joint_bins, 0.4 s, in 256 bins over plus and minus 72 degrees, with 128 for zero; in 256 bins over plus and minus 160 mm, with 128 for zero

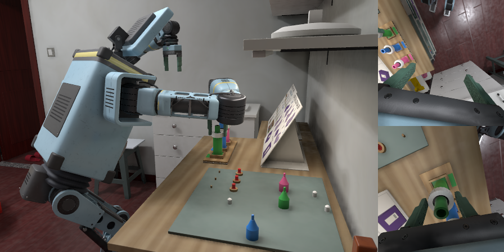R joints 111 52 -77 114 87 -97 34, 473 -240 126, 0 0 -100, -45 89 0, 61. L joints 146 24 -76 84 113 -115 68, 484 120 402, 0 0 -100, 0 100 0, 110. Torso joints 355. Base. Camera -384 -1179 476, 58 78 -24, 80 -60 -3

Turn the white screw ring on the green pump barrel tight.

129 128 127 128 128 129 48 142 128 128 128 128 128 128 128 255 128 128 128 128
